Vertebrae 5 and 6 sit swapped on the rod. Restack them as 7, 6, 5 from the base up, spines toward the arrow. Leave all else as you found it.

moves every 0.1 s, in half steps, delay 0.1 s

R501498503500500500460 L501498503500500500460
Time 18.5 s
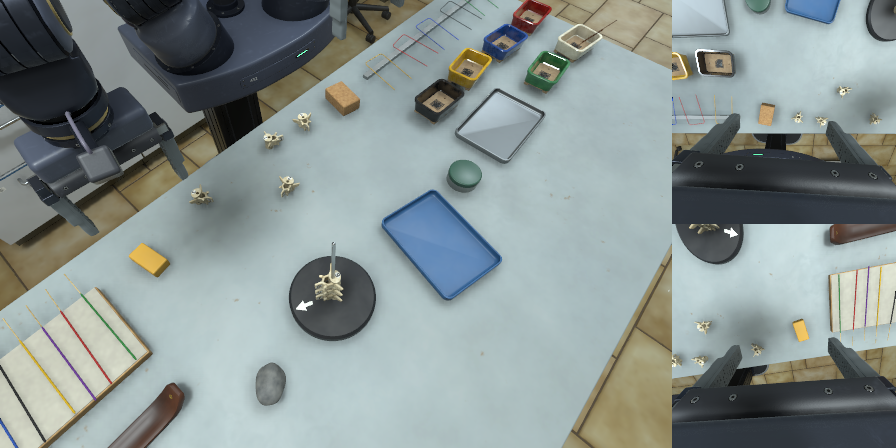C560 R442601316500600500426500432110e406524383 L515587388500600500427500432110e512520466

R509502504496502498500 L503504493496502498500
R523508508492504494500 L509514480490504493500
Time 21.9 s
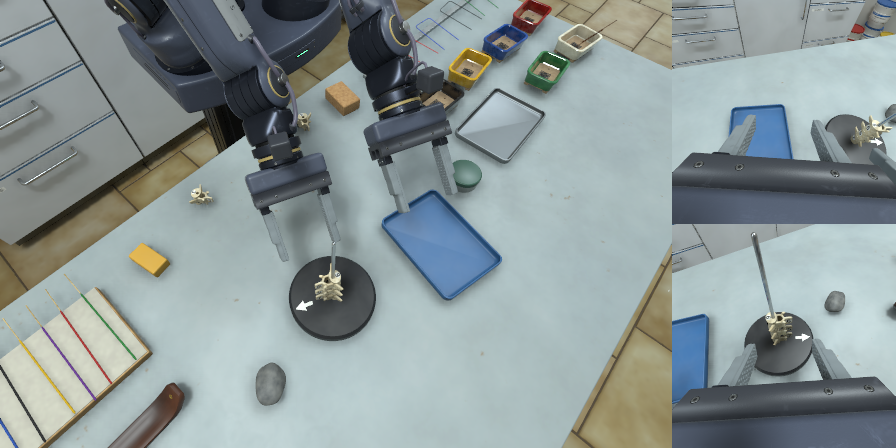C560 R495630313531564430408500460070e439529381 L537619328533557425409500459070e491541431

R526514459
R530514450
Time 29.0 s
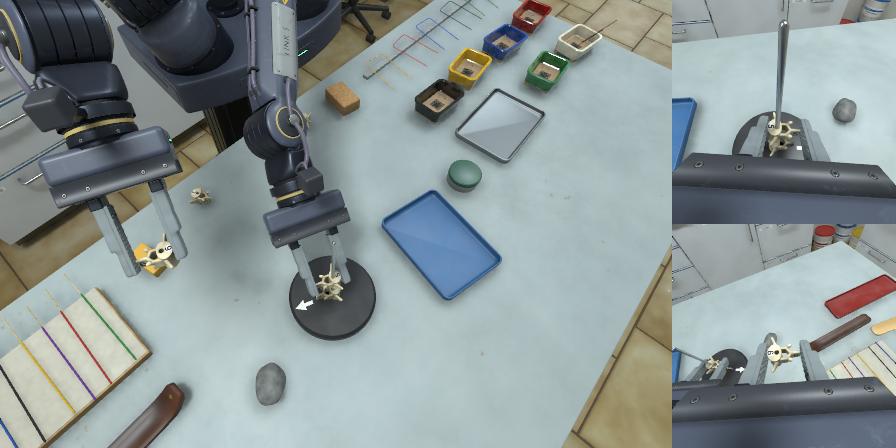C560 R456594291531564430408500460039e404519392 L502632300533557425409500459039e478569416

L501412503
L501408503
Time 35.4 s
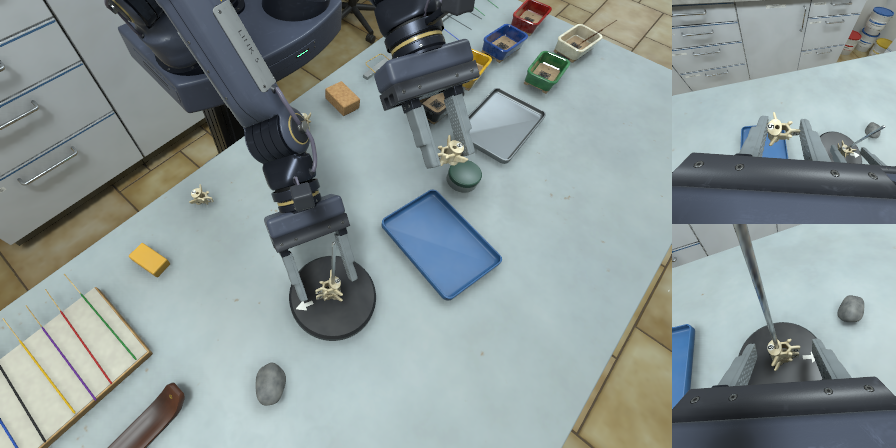C560 R500638304531564430408500460070e444536375 L539594327533557425409500459039e502531443

R441474570e448460522 L491498496
R422472554e433460520 L474498484
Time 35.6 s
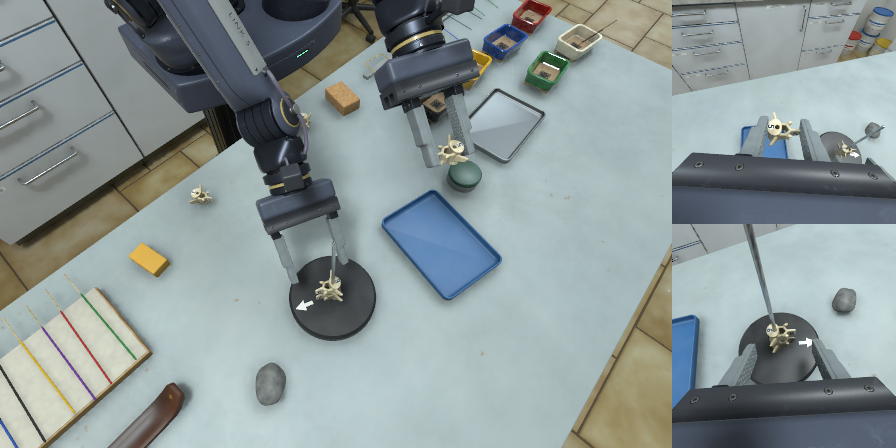C560 R496637310531564430408500460070e442534376 L539594327533557425409500459039e502531443

R405470529 L453496467
R397472503 L436496457
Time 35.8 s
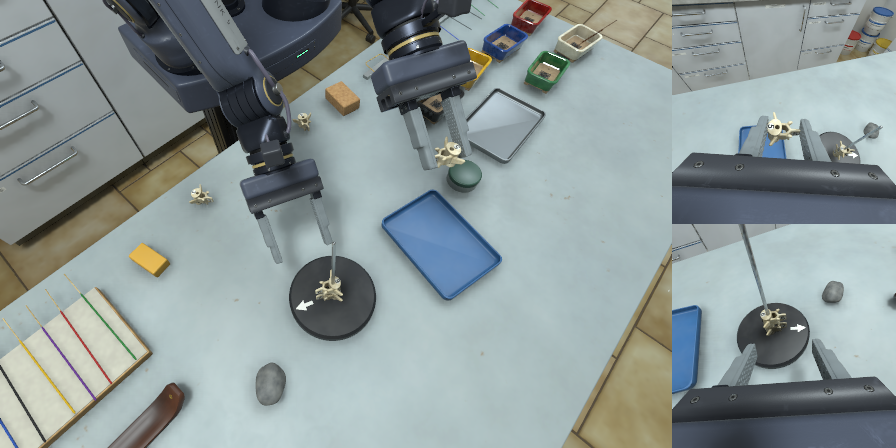C560 R487633316531564430408500460070e431528379 L535594325533557425409500459039e500532440

R396476487e402482507 L429496449
R394476482e393490508 L422496444
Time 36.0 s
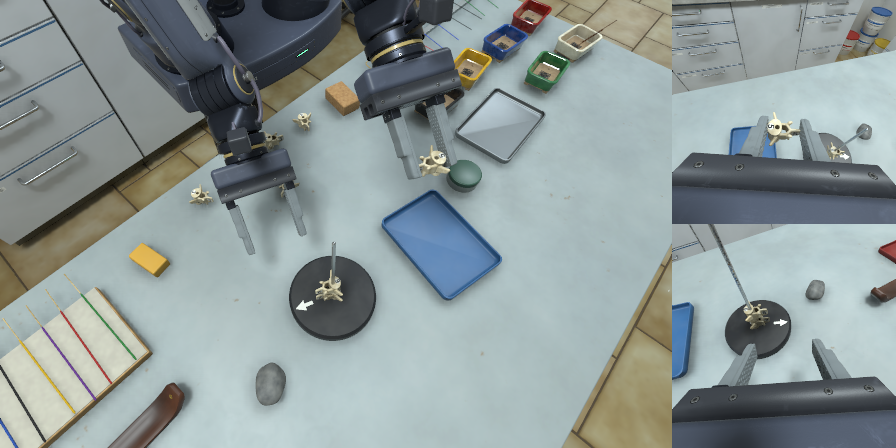C560 R476630316531564430409500460070e421526380 L528594320533558425409500459039e495535436

R399476480e397494512 L422496444
R403474477e407494519 L420496445
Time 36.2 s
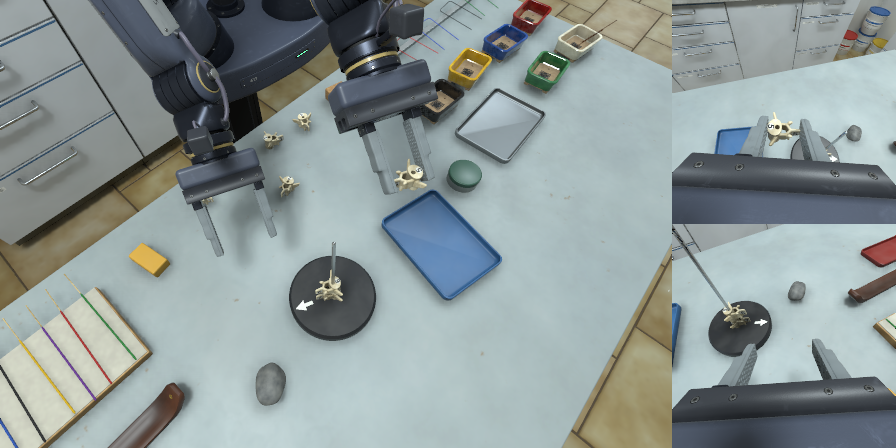C560 R468629314531564430409500460070e415525380 L523594315534558425409500459039e494538434

R416478481e425496520 L421498446
R432482486e444498520 L425502448
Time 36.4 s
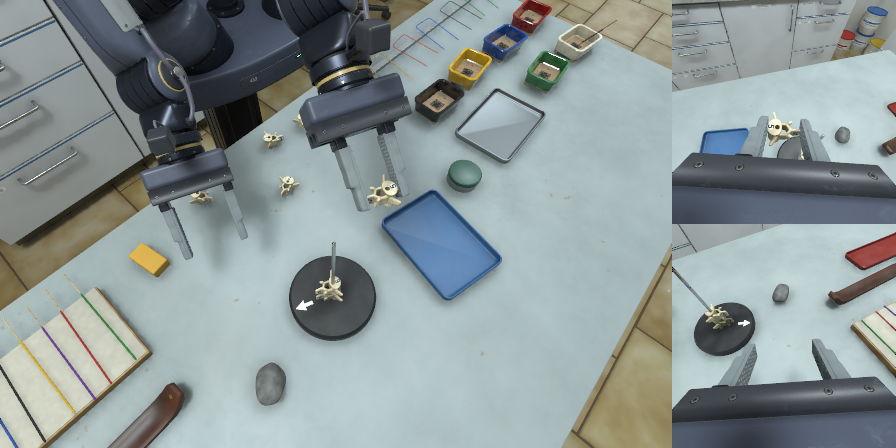C560 R456626311531564430408500460070e402524384 L512594308534558426409500459039e488545428

R458490491e467500513 L442512458
R481494498e487500505 L463524476
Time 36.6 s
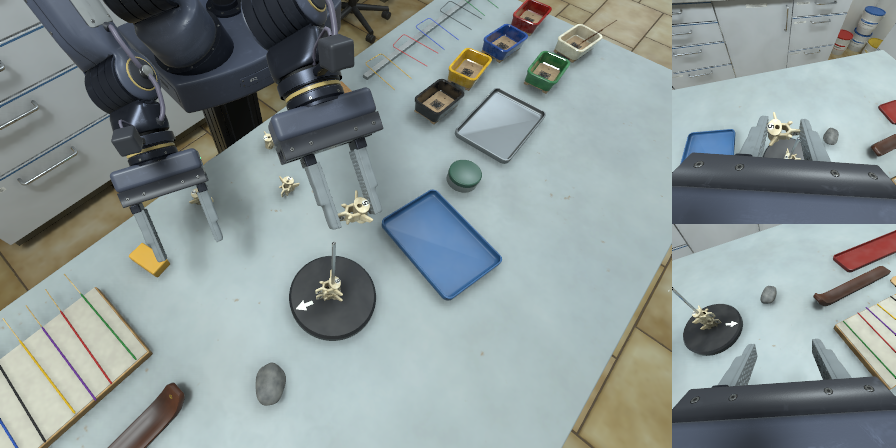C560 R451625310531564430408500460070e399524385 L507594304534558426409500459039e486548425

L485524491
L494512499
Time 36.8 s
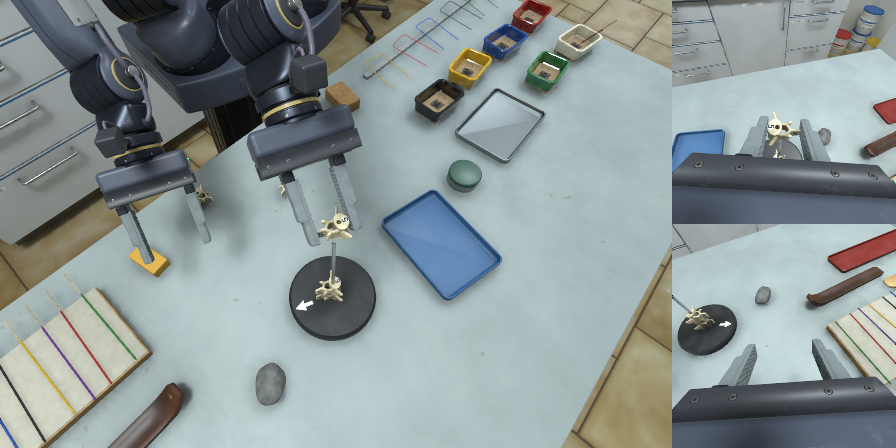C560 R448624309531564430408500460070e397524386 L502597300534558426409500459039e484553423

hold
hold
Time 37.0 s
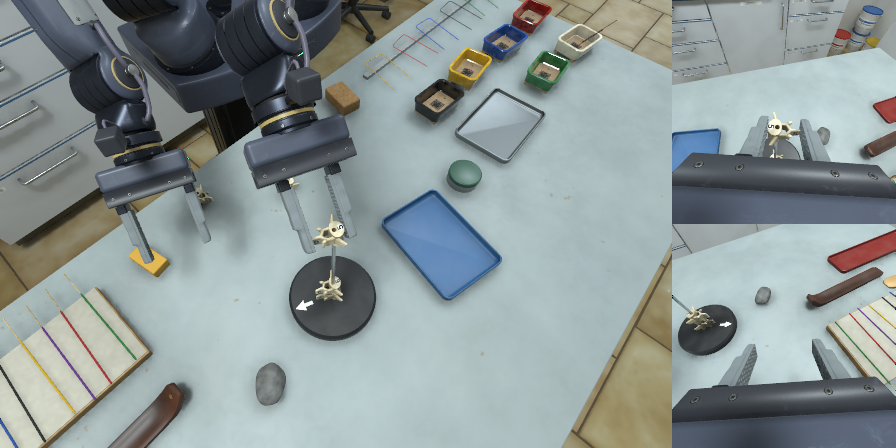C560 R448624309531564430408500460070e397524386 L501598300533557425409500459039e483554422

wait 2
L503500503
L503504503
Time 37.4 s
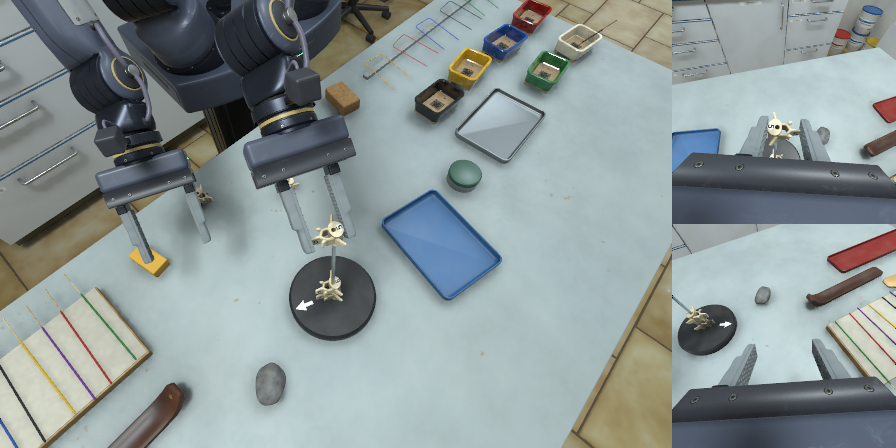C560 R448624309531564430408500460070e397524386 L501598300533557425409500459039e483554422

L503508503
L500510504
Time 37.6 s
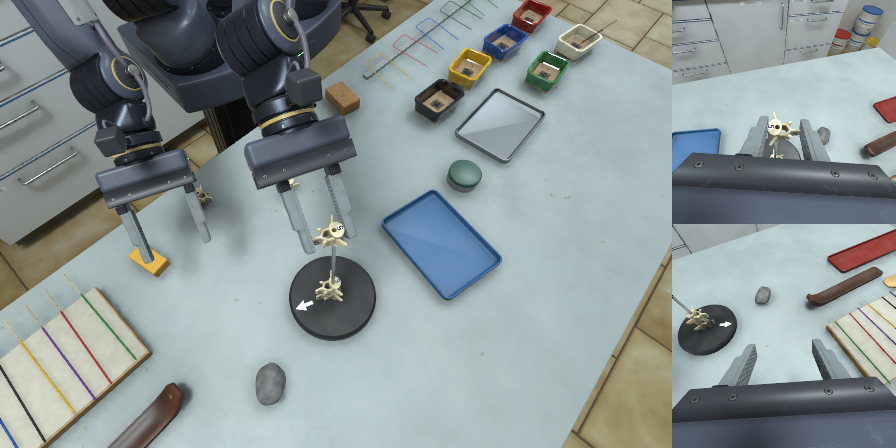C560 R448624309531564430408500460070e398524386 L502599300533557425409500459039e483555422

L500510504
L498510504
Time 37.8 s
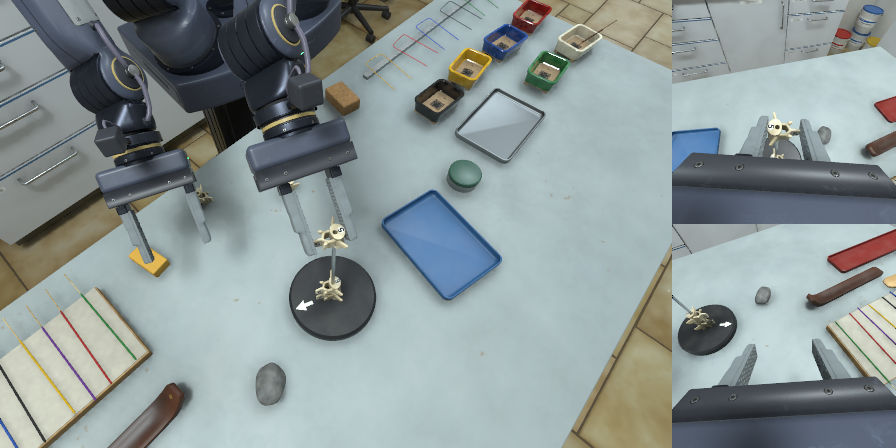C560 R448624309531564430408500460070e398524386 L502600300533557425409500459039e483555422

L500508504
L501506503
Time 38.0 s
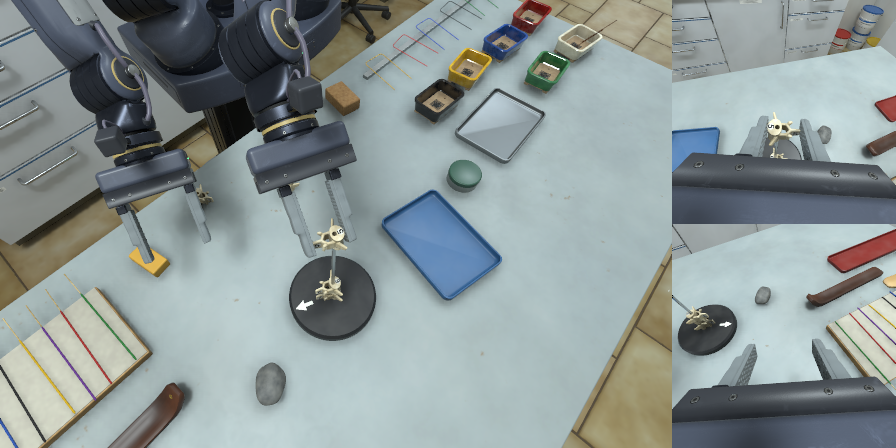C560 R448624309531564430408500460070e398524386 L502601300533557425409500459039e483555422

L501502503
L500500504
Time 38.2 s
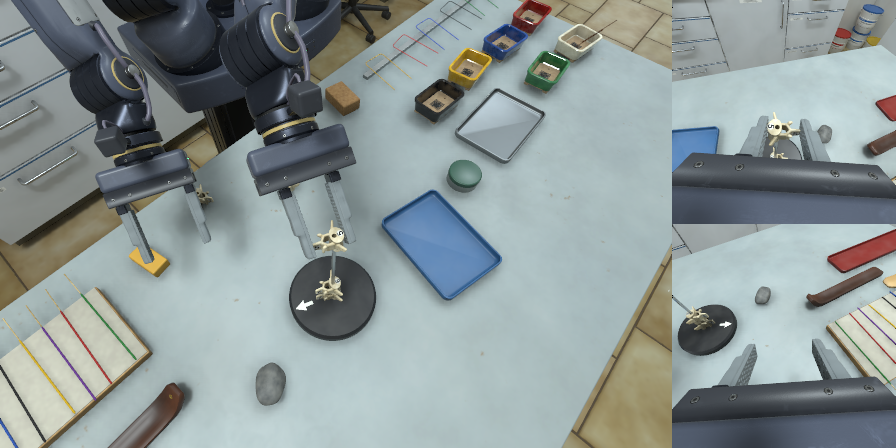C560 R448624309531564430408500460070e398524386 L502602300533557425409500459039e483555422

hold
hold
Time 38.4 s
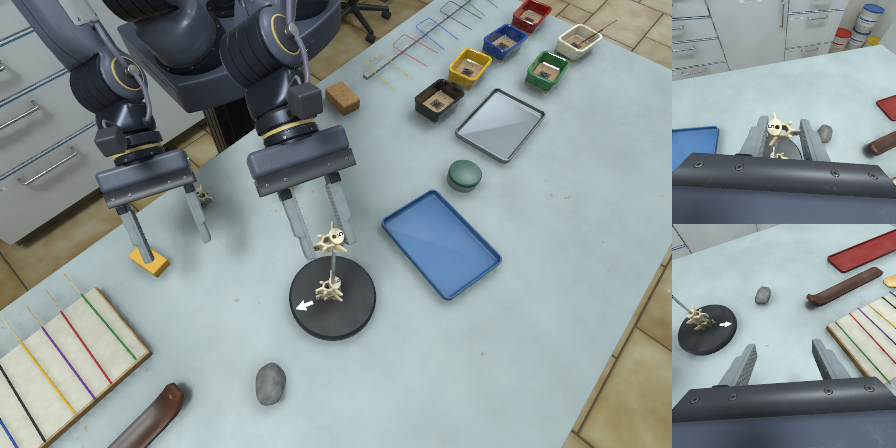C560 R448624309531564430408500460070e398524386 L502602300533557425409500459039e483555421

L501510503
L501528503
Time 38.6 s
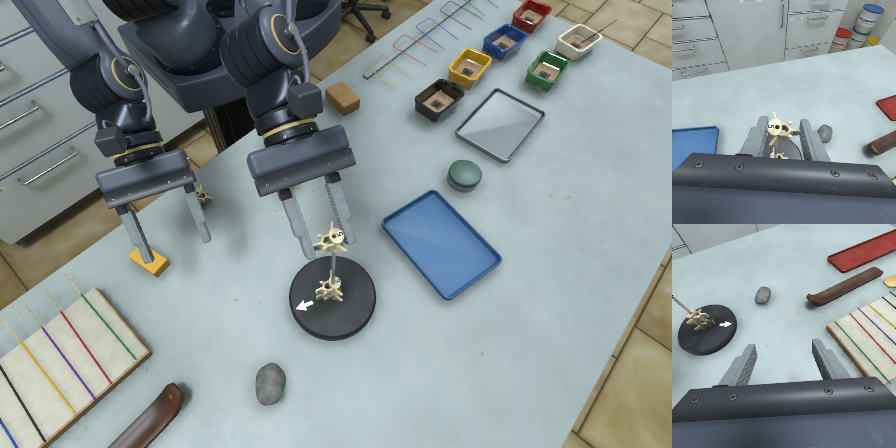C560 R448624309531564430408500460070e398524386 L502602300533557425409500459039e483555422

L500554504
L500572504
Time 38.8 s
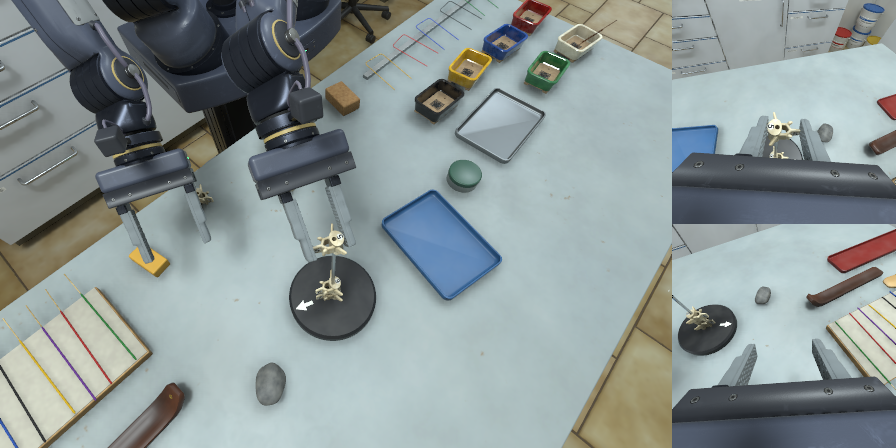C560 R448624310531564430408500460070e398524386 L502605300533558425409500459039e483556421

L501586503
L501590503
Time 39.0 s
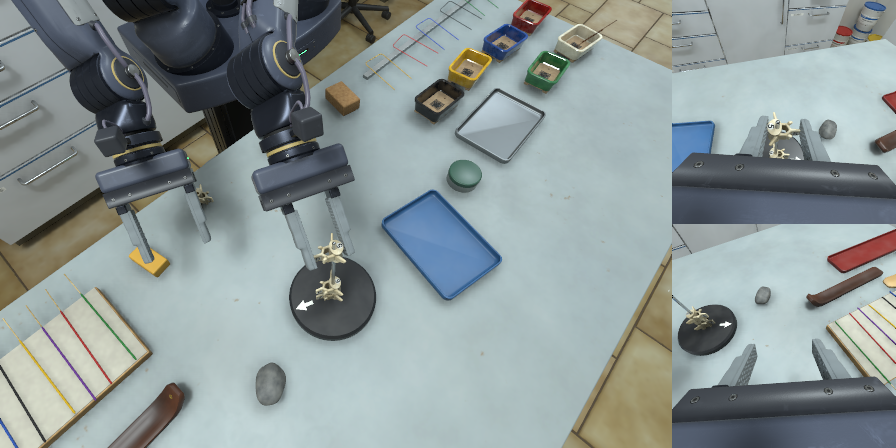C560 R448624310531564430408500460070e398524386 L502612300533558425409500459039e481558420

L500582504
L498564504
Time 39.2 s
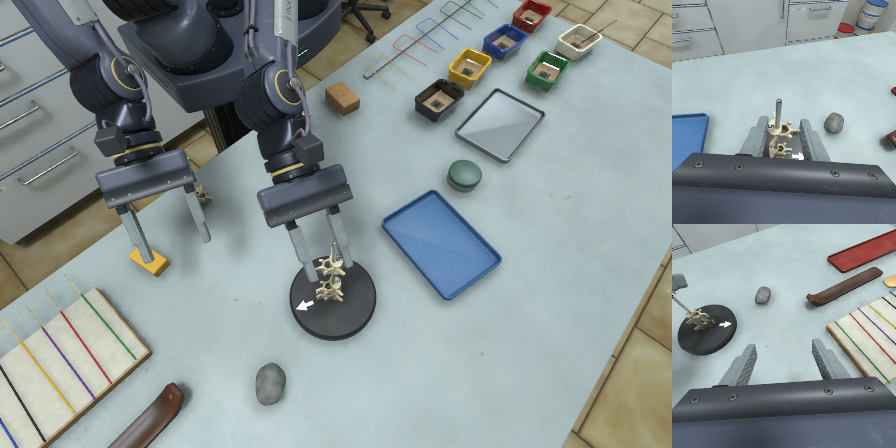C560 R448624309531564430408500460070e398524386 L502622300533558425409500459039e480563418

L498544504
L499524502
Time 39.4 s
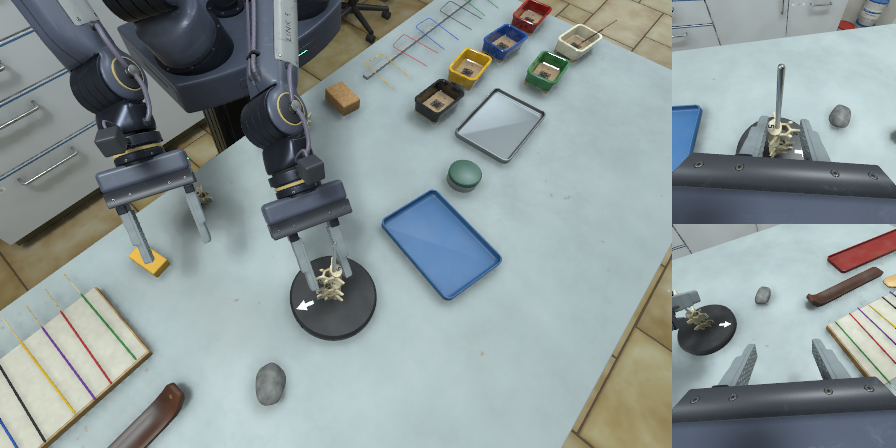C560 R448624309531564430408500460070e398524386 L502631300533557425409500459039e478568417

L501510503
hold
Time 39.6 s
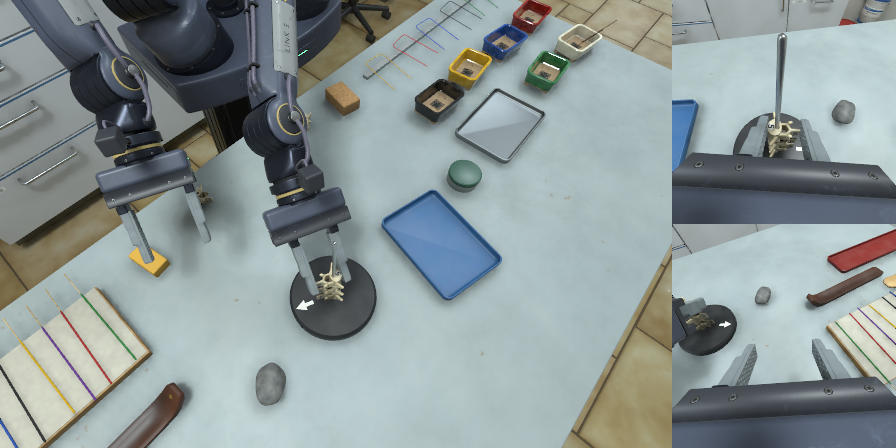C560 R448624309531564430408500460070e398524386 L502632300533557425409500459039e477568416

hold
L498498504500500500531
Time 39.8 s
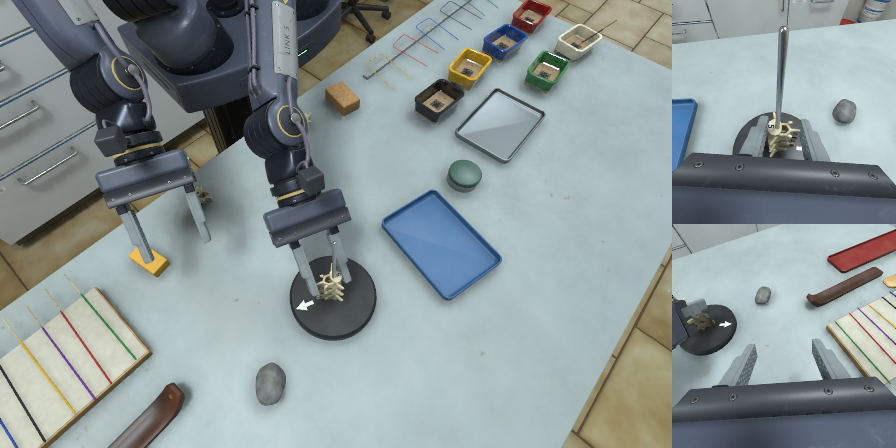C560 R448624310531564430408500460070e398524386 L502633300533557425409500459039e477569416

hold
hold
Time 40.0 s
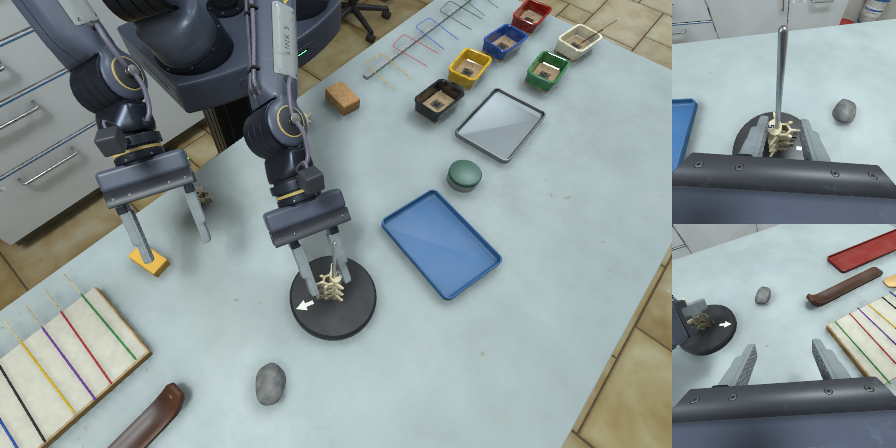C560 R448624309531564430408500460070e398524386 L502633300533557425409500459039e477569416

hold
hold
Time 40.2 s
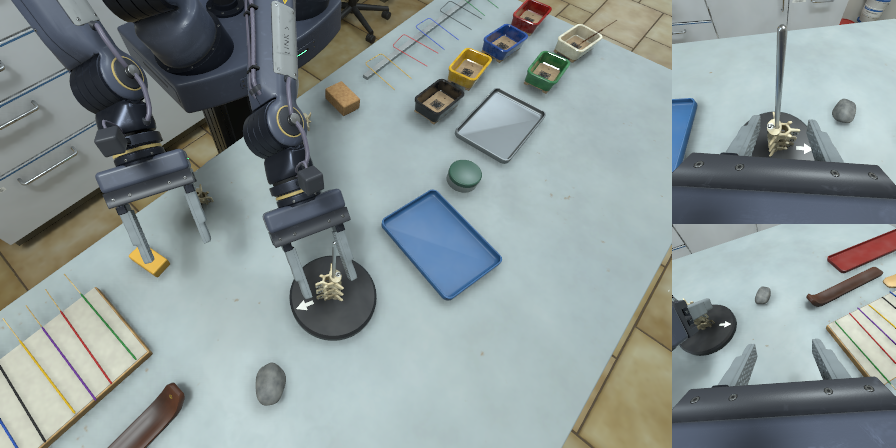C560 R448624309531564430408500460070e397524386 L502633300533557425409500459066e477569416

hold
hold
L497494512
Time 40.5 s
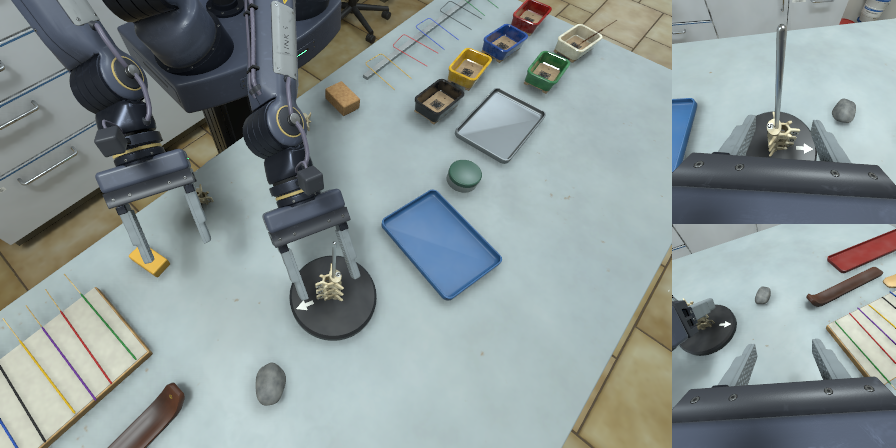C560 R448624309531564430408500460070e397524386 L502633300533557425409500459070e477569416

L490492526
L481482546
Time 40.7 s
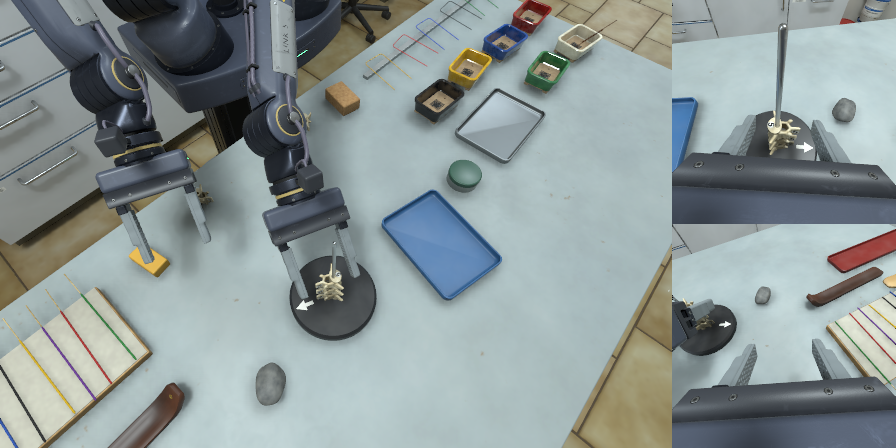C560 R448624309531564430408500460070e397524386 L501633301533558425409500459070e477568417

L473472563
L469464572
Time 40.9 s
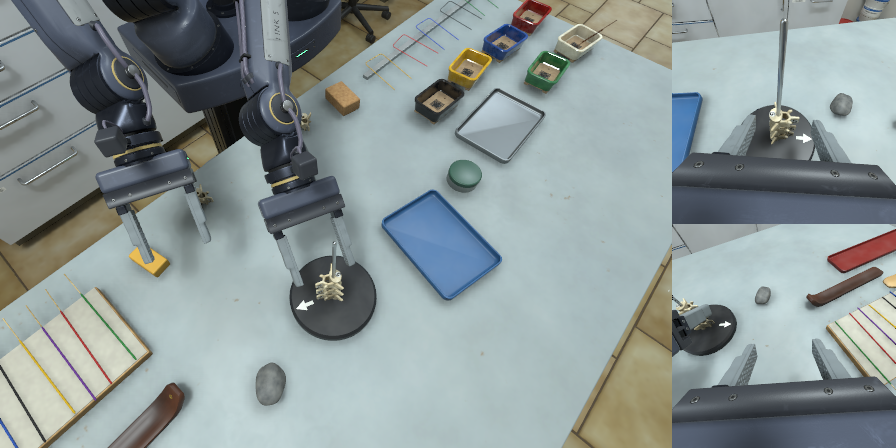C560 R448624309531564430408500460070e398524386 L499631306533557425409500459070e473564419

L470458574500500500500
L472452571
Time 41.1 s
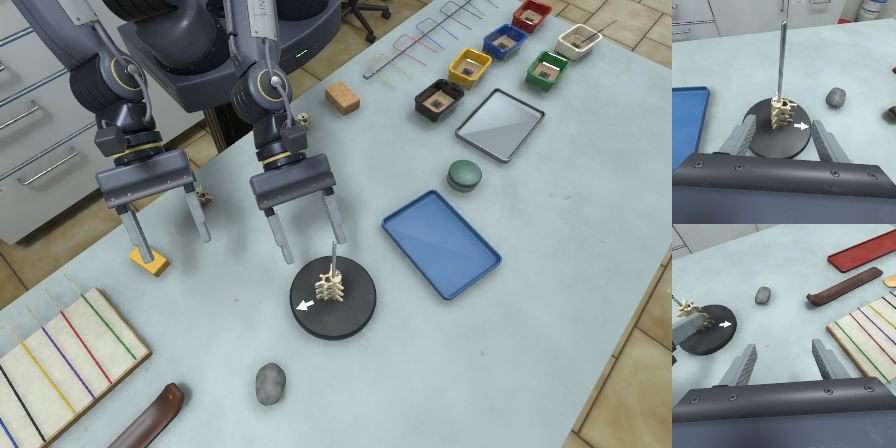C560 R448624310531564430408500460070e398524386 L495626315533557425409500459070e464554427

L472446566
L477452555
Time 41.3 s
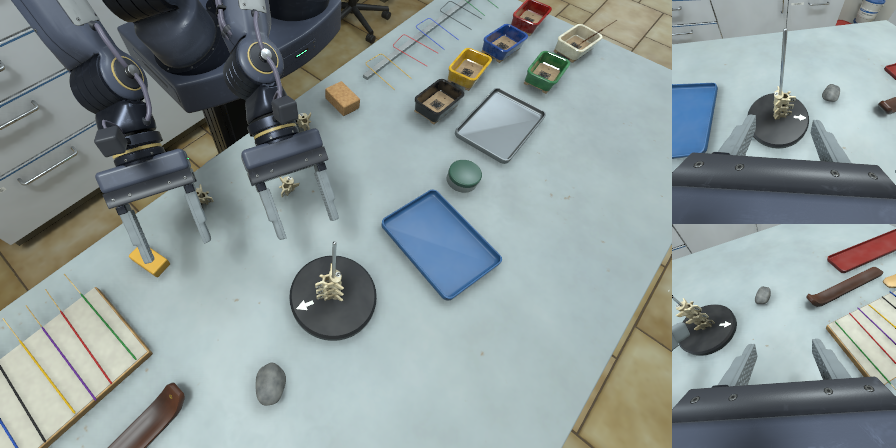C560 R448624310531564430408500460070e398524386 L493622320533557425409500460070e461550430

L482460543
L491476524e501476521
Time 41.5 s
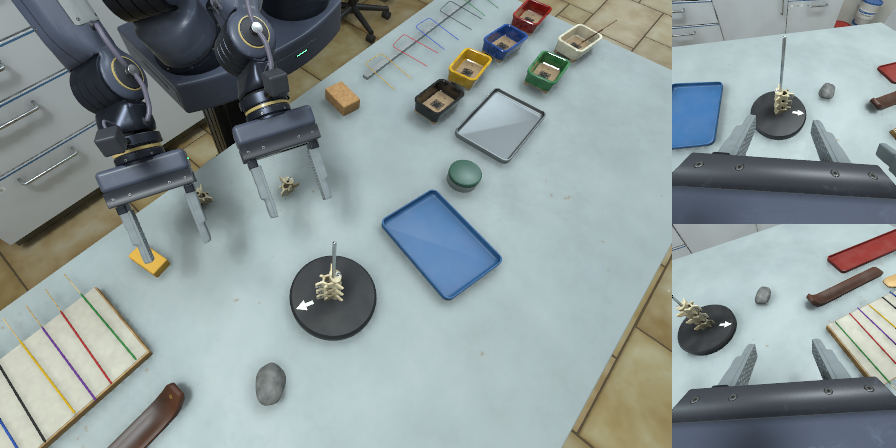C560 R448624310531564430408500460070e398524385 L490618326533557425409500460070e458545435

L497488512
L500496504
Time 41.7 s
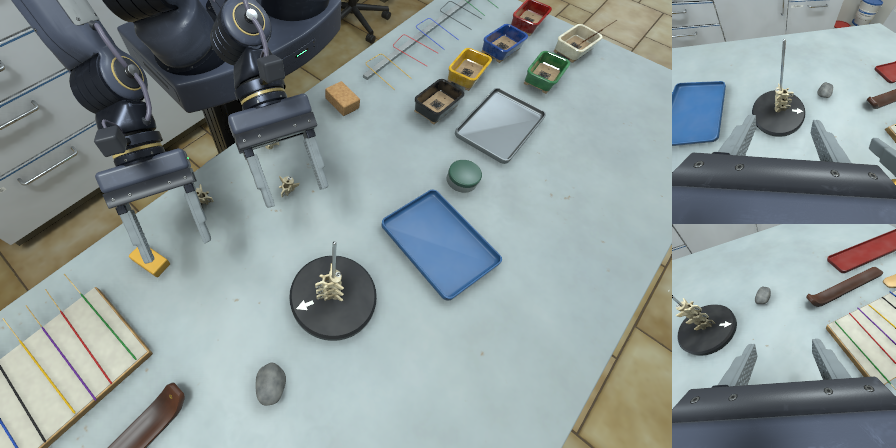C560 R448624309531564430408500460070e398524385 L490615327533557425409500459070e458542438

hold
hold
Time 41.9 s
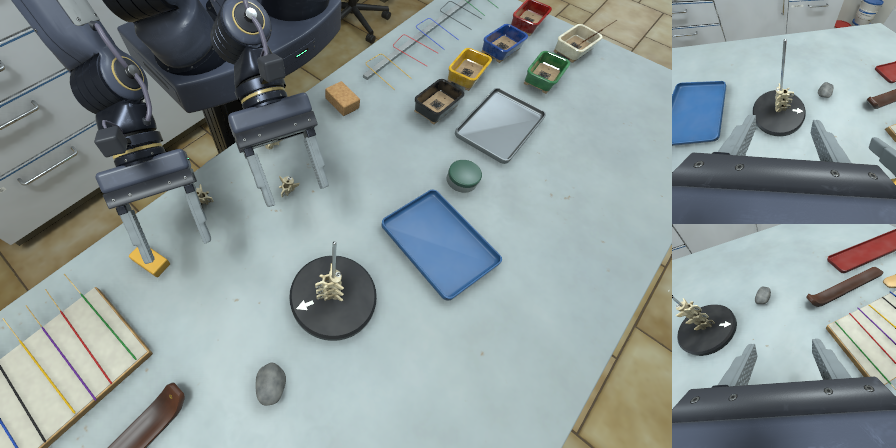C560 R448624309531564430408500460070e398524385 L490616327533557425409500459070e458542438

hold
hold
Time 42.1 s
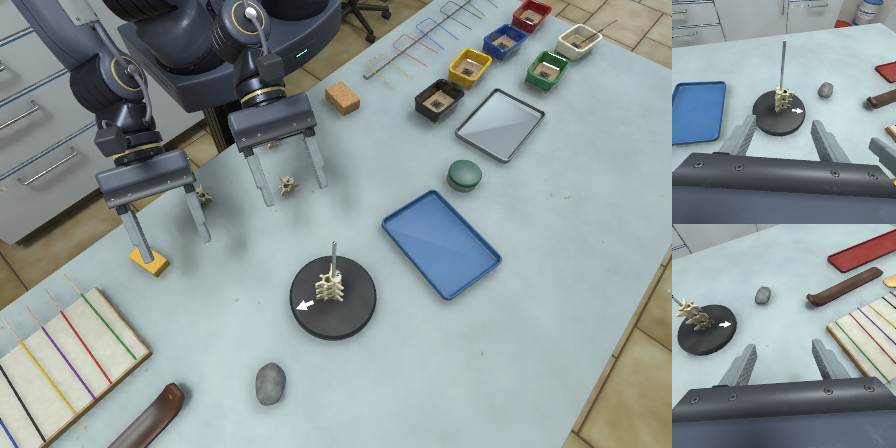C560 R448624309531564430408500460070e398524386 L490615327533557425409500459070e458542438

hold
hold
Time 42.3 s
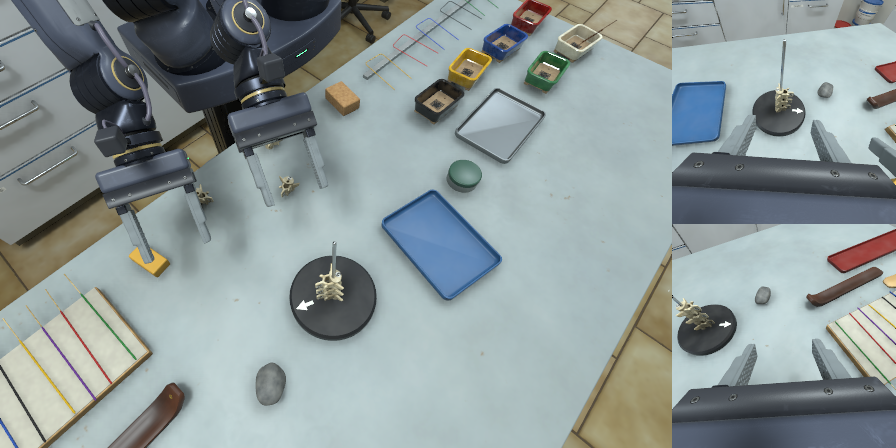C560 R448624309531564430408500460070e398524386 L490615327533557425409500459070e458542438

hold
hold
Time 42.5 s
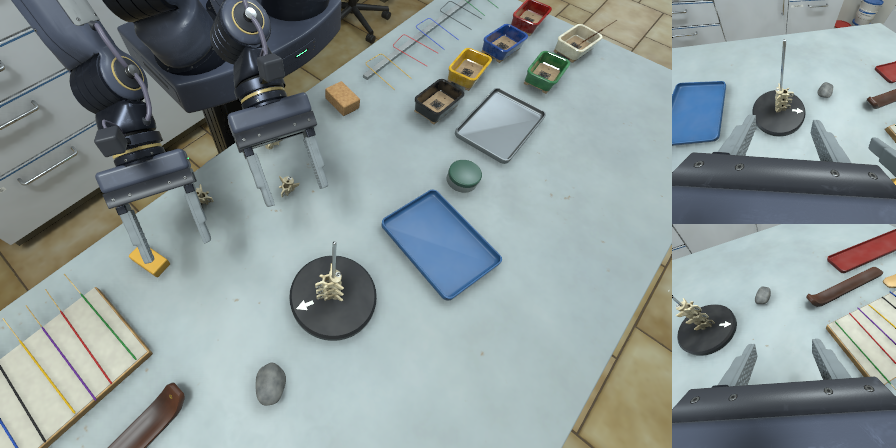C560 R448624309531564430408500460070e398524386 L490615327533557425409500459070e458542438

done
